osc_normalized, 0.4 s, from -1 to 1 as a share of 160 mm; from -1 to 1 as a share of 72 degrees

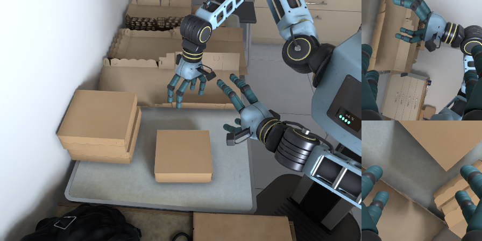R 310 -454 191, 16 3 -99, 98 11 17, 90, tips 19 -54 131, 19 53 131, -19 53 131, -19 -53 131. L 335 -257 316, -21 -94 -28, 2 -29 96, 112, tips 19 66 131, 19 -66 131, -19 -66 131, -19 66 131. Camera 775 64 842, -44 -51 -74, -76 65 1

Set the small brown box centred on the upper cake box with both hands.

[-0.073, -0.061, -0.322, 0.082, -0.013, -0.321, -0.63, 0.000, 0.000, 0.000, 0.000, 0.000, 0.000, 0.000, 0.000, 0.000, 0.000, 0.000, 0.000, 0.397, 0.015, -0.466, -0.003, 0.045, 0.342, -1.00, 0.000, 0.000, 0.000, 0.000, 0.000, 0.000, 0.000, 0.000, 0.000, 0.000, 0.000, 0.000]
